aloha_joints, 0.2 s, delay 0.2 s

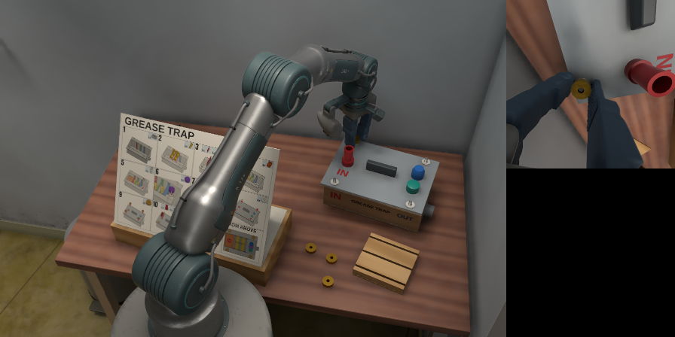R joints 49 51 71 0 58 -74, 477 -516 137, 0 0 -100, -42 91 0, 27. Torso joints 248. Base. Camera -573 -78 1197, 69 -10 -72, -20 -98 -6
[0.856, 0.882, 1.246, -0.003, 1.008, -1.283, 0.30, 0.248, 0.000, 0.000, 0.000]

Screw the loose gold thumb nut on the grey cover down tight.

[0.844, 0.899, 1.209, 0.003, 1.025, -0.392, 0.26, 0.248, 0.000, 0.000, 0.000]
